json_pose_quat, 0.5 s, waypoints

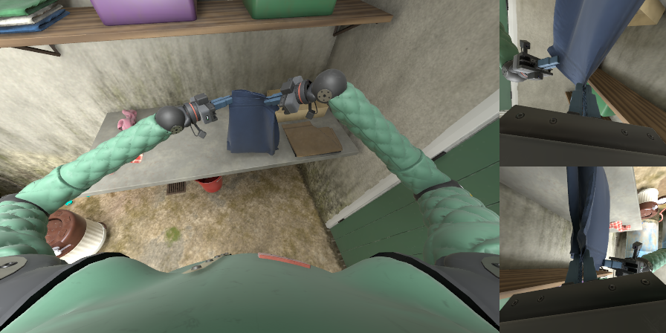R 676 -69 1207, 45 73 -51, -89 33 -31, 4. L 673 78 1213, 55 -84 -2, 83 55 -8, 4. Base. Head 0 55. Camera 134 1 1571, 57 0 -82, 0 -100 0
{"right": {"position": [0.676, -0.069, 1.207], "rotation": [0.468, -0.556, 0.669, 0.157], "gripper": 0.004}, "left": {"position": [0.673, 0.078, 1.213], "rotation": [0.603, 0.315, 0.640, -0.357], "gripper": 0.004}, "base": [0.000, 0.000, 0.000], "head": [0.000, 0.960]}

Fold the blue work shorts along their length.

{"right": {"position": [0.646, -0.054, 1.185], "rotation": [0.451, -0.586, 0.656, 0.150], "gripper": 0.002}, "left": {"position": [0.634, 0.093, 1.184], "rotation": [0.623, 0.279, 0.638, -0.356], "gripper": 0.000}, "head": [0.003, 0.959]}
